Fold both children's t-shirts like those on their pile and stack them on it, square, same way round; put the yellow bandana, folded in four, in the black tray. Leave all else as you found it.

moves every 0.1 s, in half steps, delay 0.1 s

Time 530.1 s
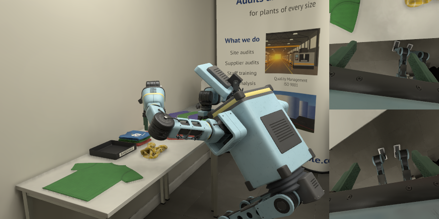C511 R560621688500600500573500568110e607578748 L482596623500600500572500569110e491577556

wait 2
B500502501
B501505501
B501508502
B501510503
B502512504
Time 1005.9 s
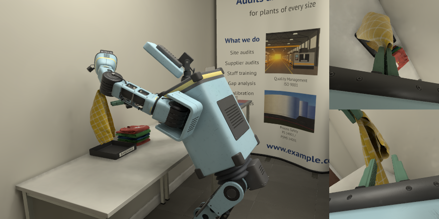C511 R412571683406509467467500594032e525599733 L404549668476594526479469593003e435531587

R485498496
hold
R500500500
hold
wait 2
R498500500503500495497
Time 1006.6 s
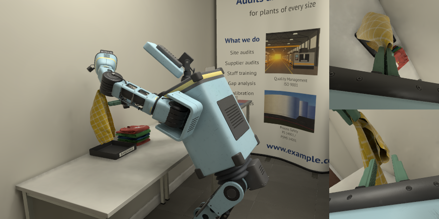C511 R410571682406509467466500594032e524599732 L404549668476594526479469593003e435531587

R494502501504500489500
R488502500507500483500
R485506496509500478500e478452504
R485504496507500479500
R483506497505500481500
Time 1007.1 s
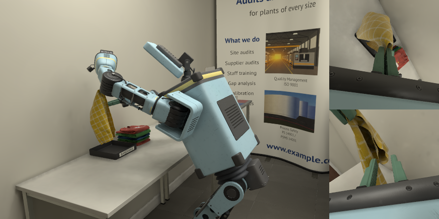C511 R408572682408523467466500594029e519589733 L404549668476594526479469593003e435530587

R481508495506500485500
R481508493506500487500
R485506492504500489500
R489506496503500491500
hold
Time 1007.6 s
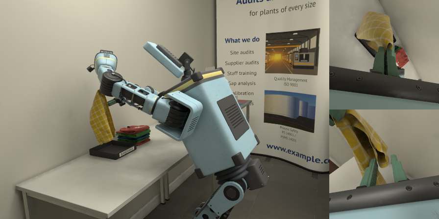C511 R403574680412536468466500594029e514584730 L404550668476594526479469593003e435531587

hold
hold
hold
hold
hold
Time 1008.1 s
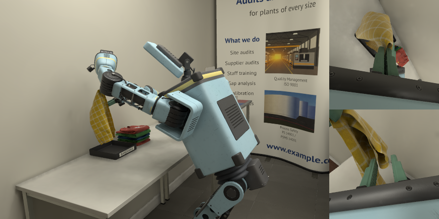C511 R403574680413537468466500594029e514584730 L404549668476594526479469593003e435531587

hold
hold
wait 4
R498498498500500500493
R494498499
R494498499500500500493
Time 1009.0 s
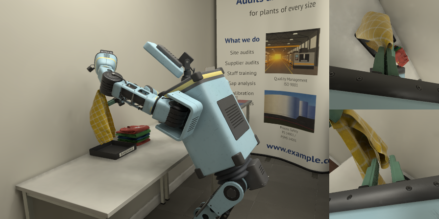C511 R402574680413537468466500594022e513583730 L404549668476594526479469593003e435531587

R494498499
R498498498500500500493
R500500500
R500500500500500500497
hold
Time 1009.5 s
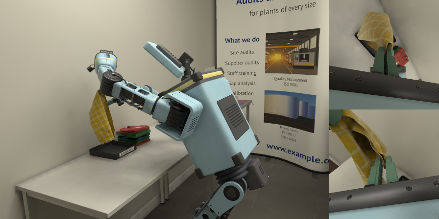C511 R401574680413537469466500594003e513583729 L404549668476594526479469593003e435531587

R500500500500500500497
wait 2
R500500500500500500504
hold
R500500500502500500500 L500500500500502500500
R502500502504500497500 L500500500500504502500
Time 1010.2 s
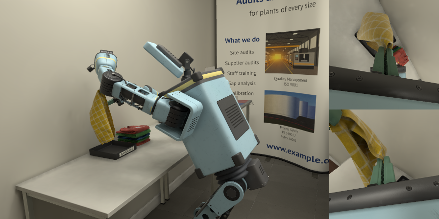C511 R401574680413537469466500594002e513583729 L404549669476594526480469593003e435531587

R504500501504498497500 L500500500498508502500
R504500501504498497500 L500500500499510504500
R507502503506498497500 L502500500497514505500
R507500505508498497500 L502502500497516505500
R509500505508498497500 L502502500497518505500
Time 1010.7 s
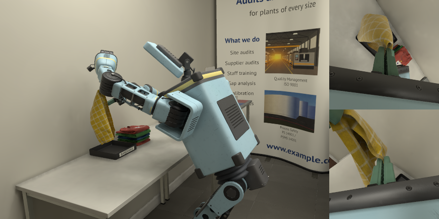C511 R403574681414541469465496593002e513581730 L405550668475593526491471595003e434531586

R509500505509496494500 L502502500495520507500
R511498504511496494500 L502502500495524507500
R511498506511496494500 L504502499495526509500
R513500506511496494500 L504504497493528509500
R513498506513496494500 L504504499493528509500
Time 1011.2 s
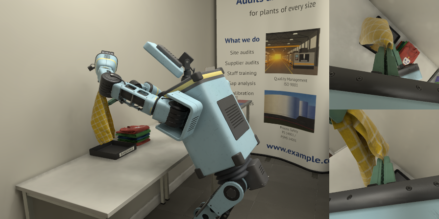C511 R406573682417548471461489591002e514577732 L405550668474593527514476596003e433532585

R515498506513496494500 L504504499493528509500
R515496508513494494500 L504504499493530509500
R515496508513494494500 L504504499493530509500
R515498508513496492500 L506504499493530509500
R515498508513496492500 L506504499493530509500
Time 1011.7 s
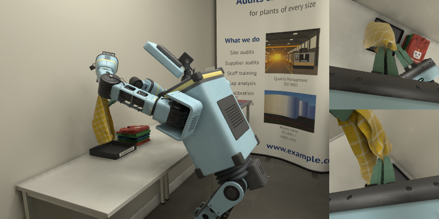C511 R410573684422556473456481588002e514573733 L407552668474592528542484590003e433533584

R515496508513496494500 L504504499493530509500e499498494
R517496507513496494500 L504504499494530511500
R517496507513494494500 L506504499494530511500
R517496507511494494500 L506506501492530511500
R518496509511496494500 L506506501492530511500
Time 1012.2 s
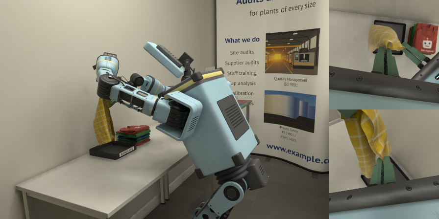C511 R414572686427564477451474583002e515568734 L408553668473591530566495575003e432534582

R520492509513496494500 L508506501492530511500
R522492509513496492500 L508506499494530511500
R519494507513496492500e507474505 L506508499494530511500
R517494507513494494500 L506508499494528511500
R518492509513494494500 L508508501492528511500
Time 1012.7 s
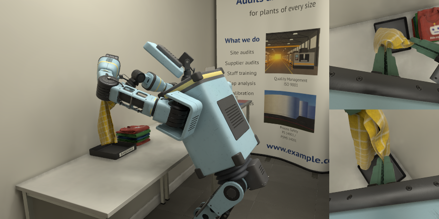C511 R420569688431571482446467577002e517563736 L410555668471590531584508554003e431535580

R520492509513496492500 L508508501492530511500
R520492509513496494500 L508506501494530511500e499498492
R517490507513496494500 L508508499494530511500
R515492508513496492500 L506508499492530511500
R515490508515494492500 L506510499492530511500
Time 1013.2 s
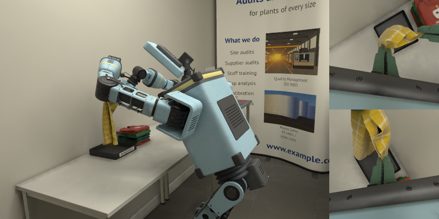C511 R425567690437577488440462571002e517558736 L412557668470590533594521528003e430535579

R515490508515494493500 L506508501492528511500
R515490508515494493500 L508508501492528511500
R515490508515494492500 L508508501490528512500
R515488508515494492500 L508510499490530514500
R513486506515496493500 L508510499492530513500
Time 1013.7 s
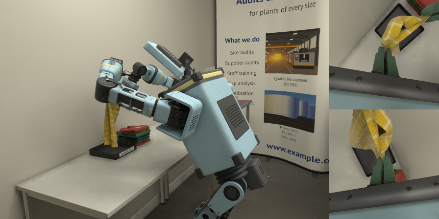C511 R429564692443582495434457561002e517552735 L414559668469589533594533500003e430537578

R513488506515496493500 L508510499492528511500
R513488506515494492500 L506510499492528511500
R513488506515494492500 L506510499492526511500e499500496
R511488506513496494500 L506510497492524511500e501494494
R511488506511496494500 L506510497491522510500
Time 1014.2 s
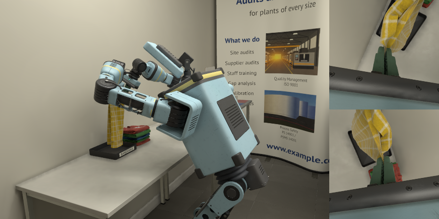C511 R432561694449586504428454552002e516547733 L416562668468588535587542473003e429537576

R509488507511496494500 L504508497493518509500
R510490509511498494500 L501508496493516507500
R507492507510498496500 L499508496495514507500
R507490507508498497500 L499506496495510507500
R505492507506500497500 L499506494495508505500
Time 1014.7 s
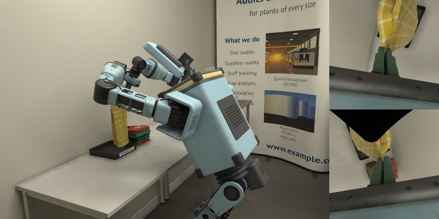C511 R434559694452587509424453545002e516544731 L418564668467587536578547459003e429538576

R505492507 L499506494494506503500
R503496508504502499500 L495506495496502503500
R503496508
L495504495
hold
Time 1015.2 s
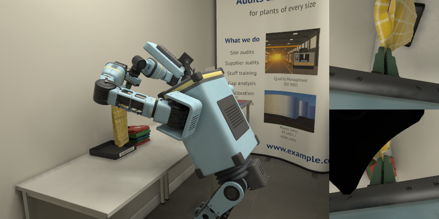C511 R434558694453587511424453544002e515543731 L418564668467587537576547455003e429538575

hold
hold
hold
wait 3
R501498504 L495504497
R498498502 L496504499
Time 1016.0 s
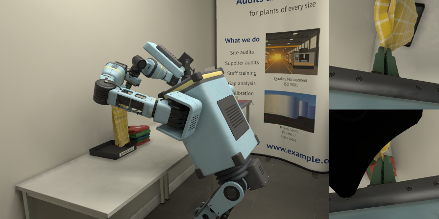C511 R434558694453587511424453544002e515543731 L418564668467587537576547455003e429538575

R498498500 L498504498
R498500500 L498502500
R500500500 L500502500
hold
hold
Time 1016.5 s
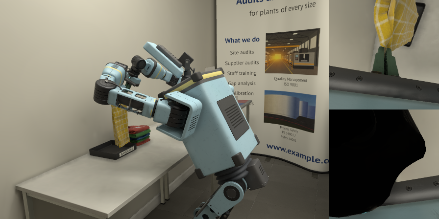C511 R434558694453587512424453545002e515543730 L418564669467587536576547455003e429538576

hold
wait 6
R500504502 L498506498
R498510502 L498512498
R498518502 L498518498
R498522502 L496522501
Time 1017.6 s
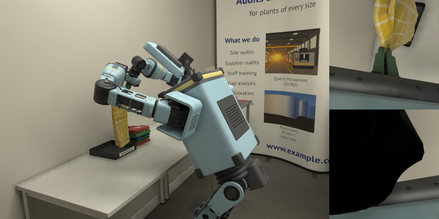C511 R433560694453587512424453545002e515544730 L418566669467587536576547455003e428539576

R498526502e505506507 L496526501
R496528503498500500500e506512509 L494530501
R494532503e503514508 L492534501
R491536506e499522506 L490534504
R489532508e497520505 L490534504
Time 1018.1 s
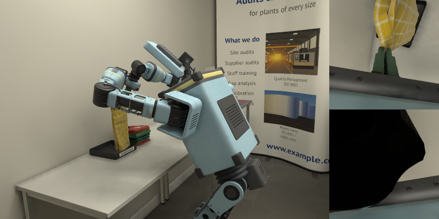C511 R432568694453588511424453545002e515548732 L417573669467587536576547455003e427543576

R489526506 L489528506
R485528508 L483528507
R478524512 L477524510
R472522517 L474522514
R471520519 L470520517
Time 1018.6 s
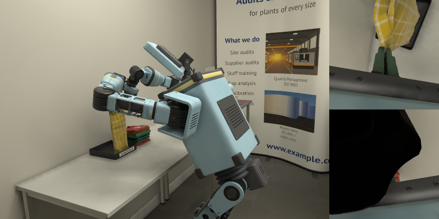C511 R428575697453588511424453545002e514552732 L413581671467587535576547455003e426547577

R471520519 L470520517
R470520517 L470522515
R470520515 L472520515
R472520517 L472520515e502506512
R472520517 L472520515
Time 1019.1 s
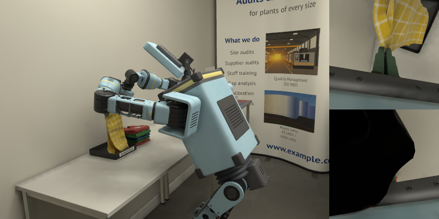C511 R420580701453588511424454545002e511555729 L405586676467587535576547455003e427550581

R472520517 L472520515500500500500
R472520515 L472522515
R472522517 L474522514
R474522516 L474524514
R476522514 L476524514
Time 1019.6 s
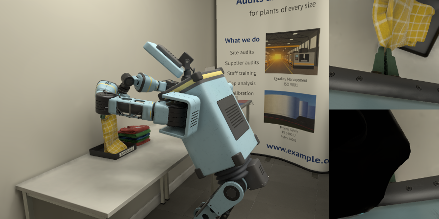C511 R413586705453588511424454545002e508558726 L398592680467588535576547455003e427554586

R476522514 L478524514
R476524516 L478526512
R478522514 L480524511
R482520511 L483522509
R485516508 L485518507
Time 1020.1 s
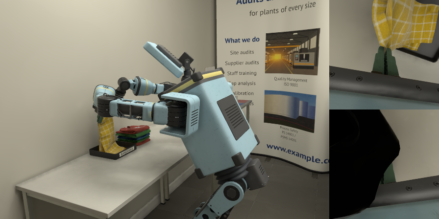C511 R406592709453588511424454545002e505561723 L392598683467587536576547455003e428558590

R489512508 L489516506
R491510508 L491512506
R493508505 L492510503
R496504503
hold
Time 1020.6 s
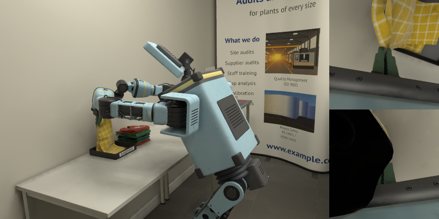C511 R404596710453588511424454545002e503562721 L389601685467587536576547455003e429560592

L500500500
hold
hold
hold
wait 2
R504492499 L504492497
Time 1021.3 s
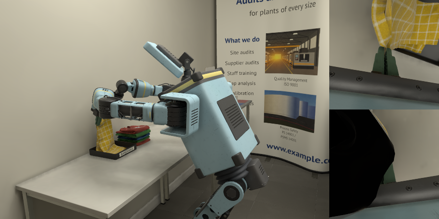C511 R404596711453588511424453545002e503562721 L389601685467587536576547455003e429560592

R510482496e505482507 L507482495
R515468492e510478511 L511470492e500478488
R518460489 L515460490
R518454489 L515454490
R519454491 L515454492
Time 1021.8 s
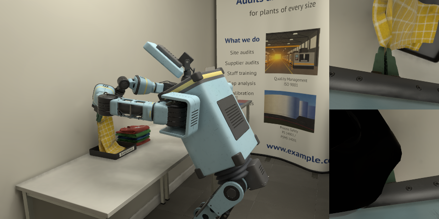C511 R407587708453588511424453545002e505557723 L392593683467587536576547456003e428555590

R515450492 L511450492
R513448494 L509448492
R511446494 L509448492
R511448494 L509450494
R509448494 L507450495e508468499
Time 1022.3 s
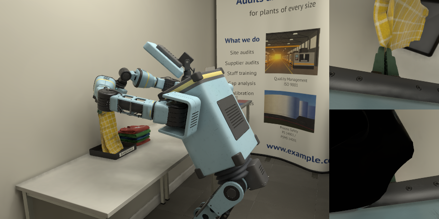C511 R411574706453588511424453545002e506551723 L395579681467587536576547455003e429548589

R510448496 L507448495
R508448497 L505450495
R506452497 L504456497
R502462500 L502466498
R500474502 L500476500
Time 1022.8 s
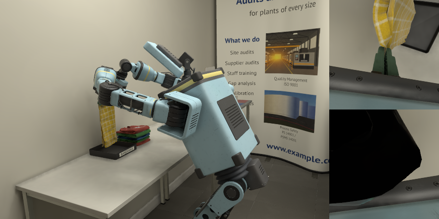C511 R412561705453588511424454545002e506544720 L397567680467587536576547456003e431542589

R500486502 L500488500
hold
R500500500
hold
hold
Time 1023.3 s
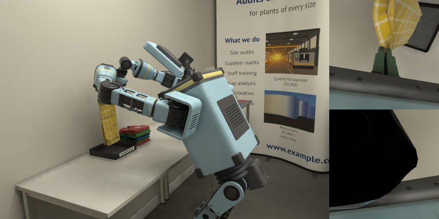C511 R412559705453588511424454545002e506543719 L397565680467587536576547455003e431541590

hold
hold
hold
hold
hold
